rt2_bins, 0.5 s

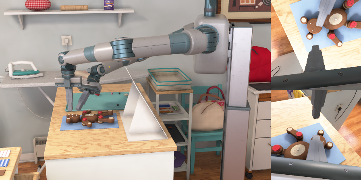R 726 270 77, 23 75 -61, 96 -29 0, 0. L 740 355 106, -1 0 -100, -99 -15 1, 0. Base. Camera 97 2059 736, 17 -94 -29, -98 -17 -1

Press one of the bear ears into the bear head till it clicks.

0 128 129 127 131 127 128 255 140 117 111 128 128 128 255 128 128 128
